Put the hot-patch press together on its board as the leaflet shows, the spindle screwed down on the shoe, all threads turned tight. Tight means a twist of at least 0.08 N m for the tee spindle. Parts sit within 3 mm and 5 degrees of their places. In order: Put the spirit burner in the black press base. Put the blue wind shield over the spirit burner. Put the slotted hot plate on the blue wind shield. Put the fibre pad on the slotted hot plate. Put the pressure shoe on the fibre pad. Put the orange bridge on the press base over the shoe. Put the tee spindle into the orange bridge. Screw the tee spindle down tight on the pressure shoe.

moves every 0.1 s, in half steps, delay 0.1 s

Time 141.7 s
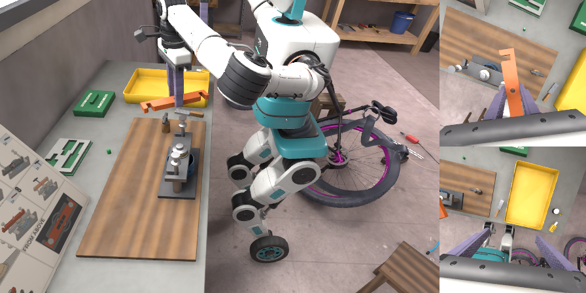C541 R491588514500600500494500600128e517537583 L475614429500600500446500584036e516561369

L516488479500422500500e524488485
L516490482500424500500e522492484
L516492482500424500500e521492486
L516494482500424500500e523490487
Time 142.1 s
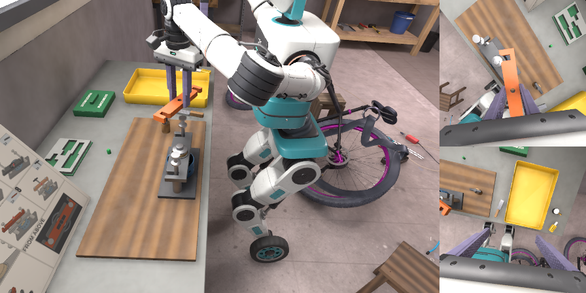C541 R491588514500600500494500600128e517537583 L478613425500600500408500539036e521559365

L516496482501424498500e523492487
L513494483500424500500e521494486
L513496483500424500500e520496487
L515498484500424500500e521494489
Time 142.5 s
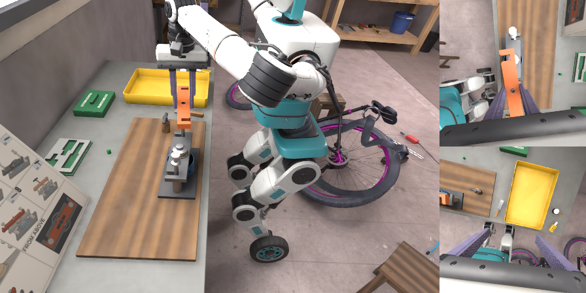C541 R491588514500600500494500600128e517537583 L481613421500600500402500482036e526558362

L515498484500422500500e521494489
L515496484500422500500e521496489
L515498484500424500500e521498489
L515498484498424499500e520496490
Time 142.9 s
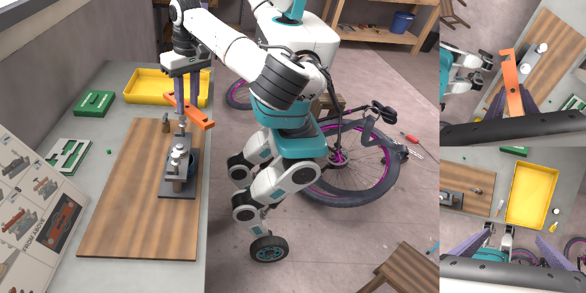C541 R491588514500600500494500600128e517537583 L485613417500600500428500430036e531557359

L513498483498424499500e520496490
L513498483500424500500e521500489
L515498484500422500500e520500490
L515498484500422500500e523498490
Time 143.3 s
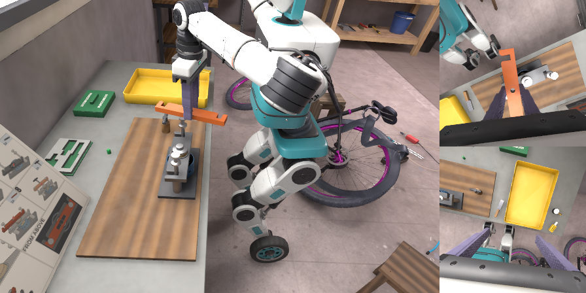C541 R491588514500600500494500600128e517537583 L488614413500600500479500402036e535557357

L513500483500424500500e523500490
L513500483500424500500e520502490
L515498481498422499500e520502490
L515500481498424499500e519502492
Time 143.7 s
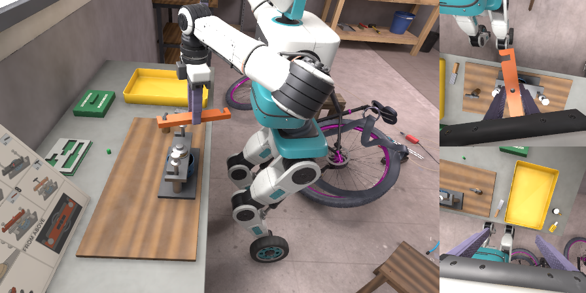C541 R491588514500600500494500600128e517537583 L490615409500600500537500407036e540558354

L515502481500424500500e523506490
L513504480500422500500e524508488
L514504478498422499500e523510487
L509510479498424499500e517508491
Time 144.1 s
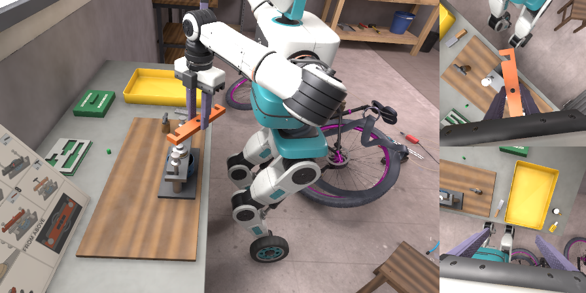C541 R491588514500600500494500600128e517537583 L493617405500600500583500444036e545559352

L499516482500426500500e513508493
L486526489500438500500e501502498
L476532495498454499500
L480534500498476499500
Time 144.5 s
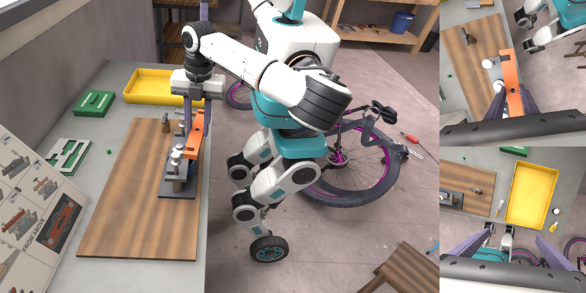C541 R491588514500600500494500600128e517537583 L492623401500600500600500491036e547561350

L492528501
L500516500
L500502500
hold
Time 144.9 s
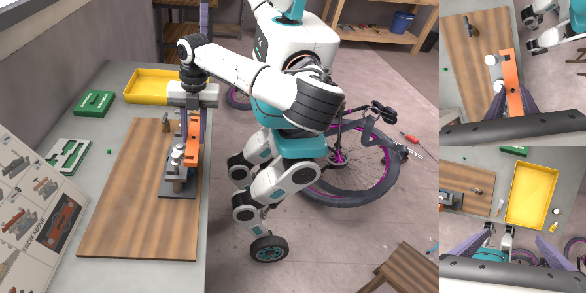C541 R491588514500600500494500600128e517537583 L490629401500600500600500498036e545562351

hold
L502494501500498500500
hold
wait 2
L494494501
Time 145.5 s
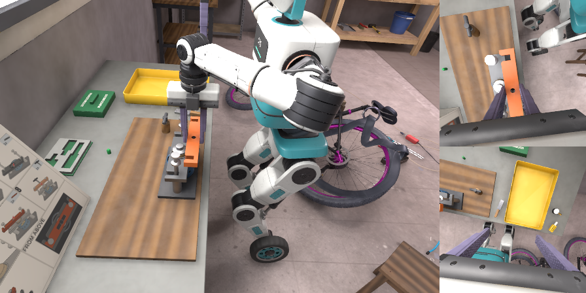C541 R491588514500600500494500600128e517537583 L490629401500600500600500499036e545562351

L490494500
L487494500
L484496501
L482494501
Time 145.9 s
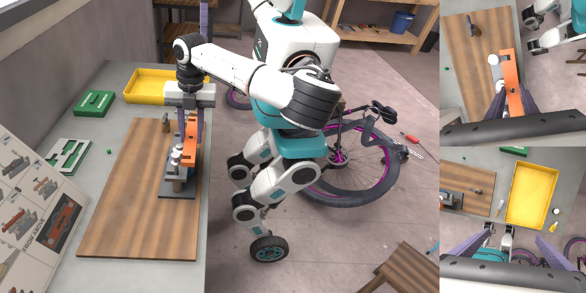C541 R491588514500600500494500600128e517537583 L488629401501600500600499499036e544561351

L479494501499500502500
L479494501
L477494500
L480494500
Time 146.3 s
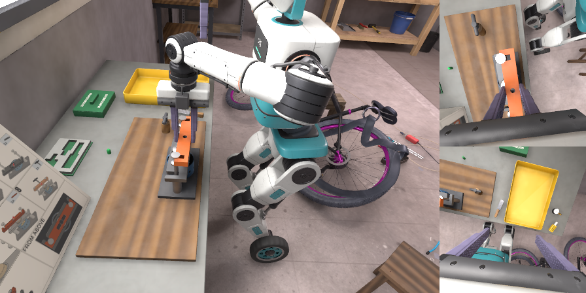C541 R491588514500600500494500600128e517537583 L483629402500600499600500499036e541560353

L482496501
hold
L496502502500500500514
hold
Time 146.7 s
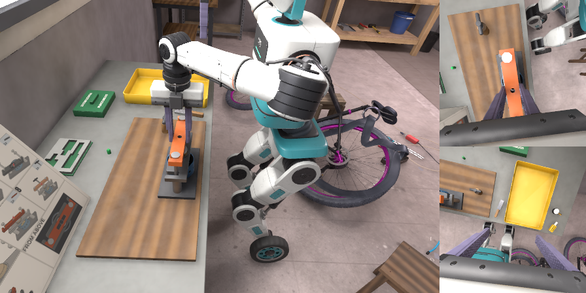C541 R491588514500600500494500600128e517537583 L480629402500600499600500499036e538559354

L500500500
hold
hold
hold
